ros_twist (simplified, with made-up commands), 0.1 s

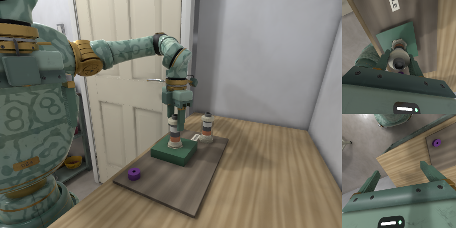R 412 -10 221, 0 0 -100, 0 100 0, 110. L 415 362 119, 0 0 -100, 95 -32 0, 47. Base. Camera 748 -65 339, -60 73 -32, 77 64 2

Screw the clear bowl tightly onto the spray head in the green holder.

right_twist: {linear: {x: 0.000, y: 0.000, z: 0.000}, angular: {x: 0.00, y: 0.00, z: 0.00}}
right_gripper: {position: 0.110}
left_twist: {linear: {x: 0.006, y: 0.004, z: -0.001}, angular: {x: 0.02, y: 0.01, z: -2.14}}
left_gripper: {position: 0.038}
cmd_vel: {linear: {x: 0.000, y: 0.000}, angular: {z: 0.00}}
